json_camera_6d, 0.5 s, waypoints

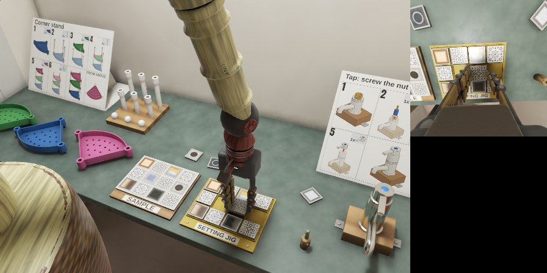R 90 171 920, 6 77 64, 89 25 -38, 43. Camera 773, -6 -77 -64
{"arm": {"position": [0.090, 0.171, 0.920], "rotation": [0.453, -0.593, 0.665, 0.889, 0.250, -0.383], "gripper": 0.043}}

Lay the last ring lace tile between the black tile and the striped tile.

{"arm": {"position": [0.089, 0.177, 0.926], "rotation": [0.453, -0.594, 0.665, 0.889, 0.250, -0.383], "gripper": 0.038}}
